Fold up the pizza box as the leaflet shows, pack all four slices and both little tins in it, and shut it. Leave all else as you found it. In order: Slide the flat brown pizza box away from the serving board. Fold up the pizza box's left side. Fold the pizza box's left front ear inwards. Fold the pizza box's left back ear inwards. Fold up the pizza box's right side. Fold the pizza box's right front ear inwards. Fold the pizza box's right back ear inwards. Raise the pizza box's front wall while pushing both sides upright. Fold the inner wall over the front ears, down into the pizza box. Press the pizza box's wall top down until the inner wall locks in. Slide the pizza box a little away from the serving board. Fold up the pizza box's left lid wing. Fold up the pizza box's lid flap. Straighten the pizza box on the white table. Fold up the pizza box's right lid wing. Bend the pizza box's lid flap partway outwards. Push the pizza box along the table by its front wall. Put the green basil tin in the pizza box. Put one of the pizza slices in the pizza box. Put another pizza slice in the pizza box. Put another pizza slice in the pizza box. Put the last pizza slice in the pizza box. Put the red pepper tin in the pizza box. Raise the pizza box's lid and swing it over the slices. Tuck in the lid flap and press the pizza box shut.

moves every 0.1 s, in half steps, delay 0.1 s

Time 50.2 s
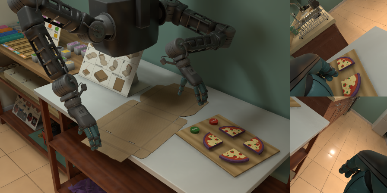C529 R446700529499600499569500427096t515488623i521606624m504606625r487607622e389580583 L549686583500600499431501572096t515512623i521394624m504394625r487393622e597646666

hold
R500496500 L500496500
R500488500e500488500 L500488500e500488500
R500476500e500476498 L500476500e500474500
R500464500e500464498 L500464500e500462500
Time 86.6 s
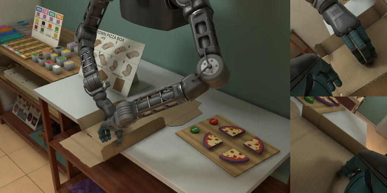C529 R462731596501600499569499428096t515490623i521602625m503608625r487605621e423655695 L467722553499600500570501429042t515478624i521421625m504421625r488421622e559631529

Rm501498501 L504500502t501498500
Ri500502499 Lt501500500
Rm501497501 L500502498t501501500
Rm501496502 L482510482t501502500
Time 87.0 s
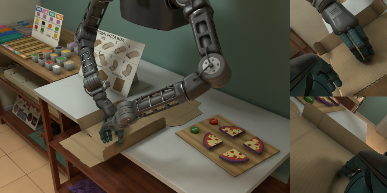C529 R462731596501600499569499428096t515490623i521601626m504608625r487605621e423655695 L468722553499600500570500428043t515479624i521421625m504421625r488421622e560629529

Ri500504499 L462516464500502500500t501502500
Rm501495502 L450518456500504500500t499502500
Rm501495501 L450516462
L454508490t498500500
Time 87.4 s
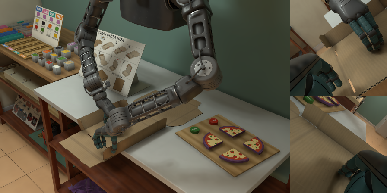C529 R462731596501600498569498428096t515491623i521604625m504607625r487605621e423655695 L460725545500600500569500427048t517484624i521421625m504421625r488421622e553632530

Ri499500500m501494501 L462500522t498500500e464504502
Ri500499500 L476494548
Ri500499500m501493501 L494490560
Ri500501500 L520492562
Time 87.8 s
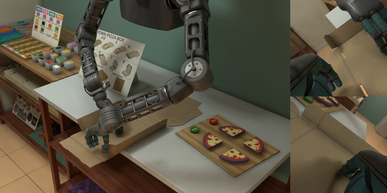C529 R462731596501600498569498428096t515490623i521603625m504607625r487605621e423655695 L453724550499600500569500427049t514485624i521421625m504421625r488421622e546634531

Ri500501500 L540492552
Rm501492501 L556494534
L562498518
Rm501491502 L560506504
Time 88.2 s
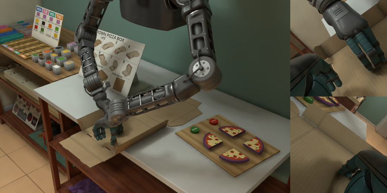C529 R462731596501600499569499428096t515491623i521604625m504606625r487605621e423655695 L461723560499600500569500427049t514484624i521421625m504421625r488421622e553633530

L546508498t501500500
L508496516t502501500
Rm500491502 L472476540
L466446536t502502501
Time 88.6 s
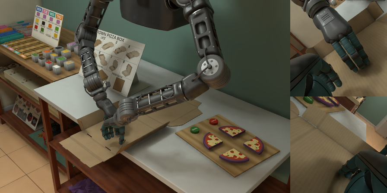C529 R462731596501600498569498428096t515492623i521604625m504605625r487605621e423655695 L467722562499600500569500427048t515484624i521421625m504421625r488421622e560631530

L490428518t500501500e504472480
L536442506
Rm501491501 L576472512
L602494516
